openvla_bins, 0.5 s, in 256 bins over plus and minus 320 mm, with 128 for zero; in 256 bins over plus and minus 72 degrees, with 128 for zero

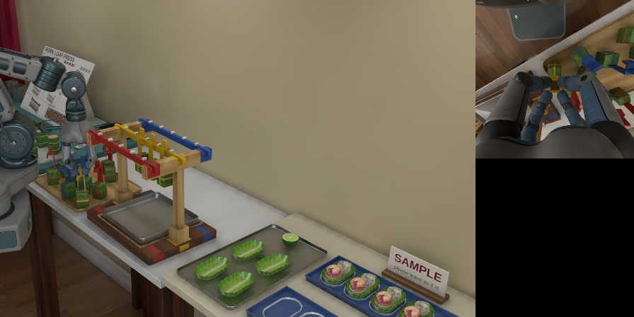R -483 28 1788, -4 92 39, 50 -33 81, 20, tips 0 -19 158, 20 0 157, 0 19 158, -19 0 158. Base. Camera 879, 3 -92 -39

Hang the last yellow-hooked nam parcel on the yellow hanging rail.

128 128 128 128 128 128 0 128 131 126 123 128 126 128 123 126 133 128 126 128 128 128
